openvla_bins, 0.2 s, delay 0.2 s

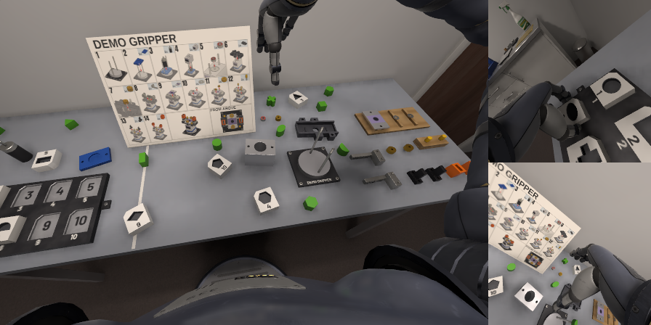R 49 -205 395, 0 55 84, -15 -83 54, 96, tips 15 -12 123, 21 106 124, 4 106 125, -13 107 122, -28 104 102. L -732 180 450, 0 55 83, 99 -12 8, 47, tips 15 -15 124, 23 -77 125, 6 -77 125, -10 -43 56, -22 -41 51. Base. Camera 504, 0 -55 -84

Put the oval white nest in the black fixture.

128 128 128 128 128 128 255 128 128 128 128 128 128 128 128 128 128 128 128 128 128 128 128 127 126 128 128 128 153 128 132 128 128 125 128 128 124 128 128 129 129 128 128 129 128 128 128
